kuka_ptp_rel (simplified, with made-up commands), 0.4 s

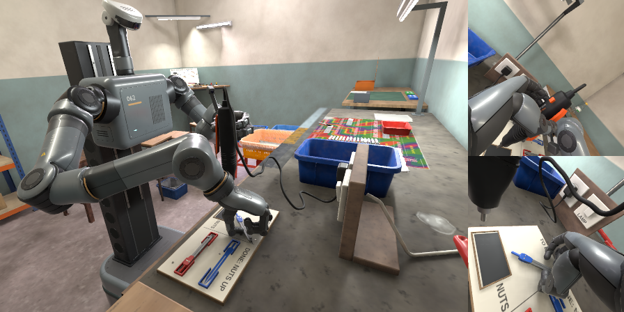R joints 32 51 -22 98 62 -70 -2, 643 -265 8, -1 -1 -100, 84 54 -1, 10, tips 17 28 108, 26 65 109, 6 44 75, -13 41 67. L joints 36 20 -49 113 -7 -35 135, 549 -165 220, 14 -99 -3, -99 -14 0, 40, tips 16 -18 124, 26 -75 124, 6 -75 125, -13 -39 59. Torso joints 501. Base. Camera 816 -664 370, -42 83 -37, 90 43 -5

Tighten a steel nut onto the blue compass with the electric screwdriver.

R: GRIP(10.2)
L: GRIP(25.2)
